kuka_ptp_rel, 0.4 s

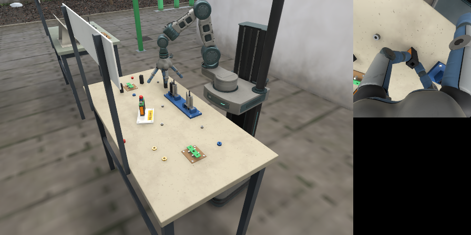R joints 96 -61 6 127 0 47 -105, 284 -337 60, 0 0 -100, 35 94 0, 16, tips 0 -17 157, 114 0 147, 0 18 157, -114 0 147. Torso joints 574. Base. Camera 1042 828 732, -48 -66 -58, -80 60 -2

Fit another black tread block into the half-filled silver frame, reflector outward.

PTP_REL {A1 0.12, A2 -0.13, A3 -0.86, A4 -0.24, A5 0.00, A6 1.08, A7 -0.99}
GRIP(1.0)
SET_index({index_x -3.8, index_y 0.0, index_z 3.1})
SET_ring({ring_x 5.3, ring_y 0.0, ring_z 3.9})
